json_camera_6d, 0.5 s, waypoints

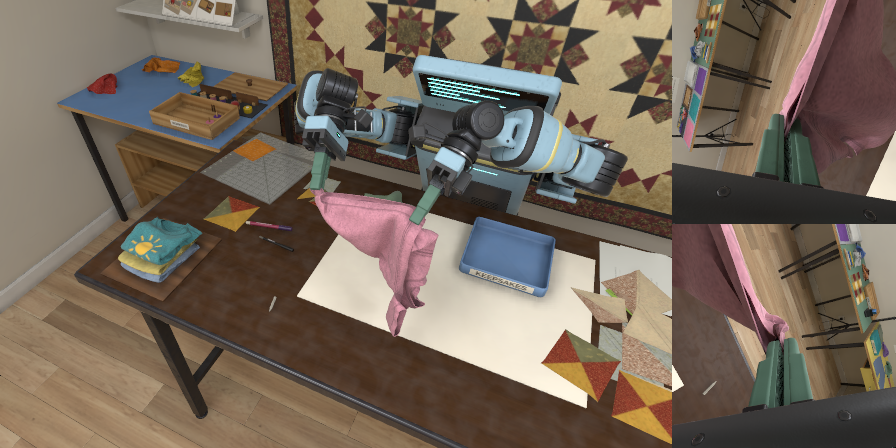R -36 -77 858, -18 96 -21, -38 -27 -89, 3. L 147 -11 793, -54 84 -4, 20 17 96, 3. Base. Camera 900, -1 -74 -68
{"right": {"position": [-0.036, -0.077, 0.858], "rotation": [0.908, 0.081, -0.411, -0.378, -0.267, -0.887], "gripper": 0.003}, "left": {"position": [0.147, -0.011, 0.793], "rotation": [-0.818, -0.512, 0.261, 0.200, 0.173, 0.964], "gripper": 0.003}, "base": [0.000, 0.000, 0.000]}

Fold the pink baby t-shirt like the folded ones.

{"right": {"position": [-0.025, -0.086, 0.853], "rotation": [0.908, 0.085, -0.411, -0.378, -0.256, -0.889], "gripper": 0.006}, "left": {"position": [0.151, -0.005, 0.808], "rotation": [-0.766, -0.609, 0.205, 0.174, 0.111, 0.978], "gripper": 0.000}, "base": [0.000, 0.000, 0.000]}
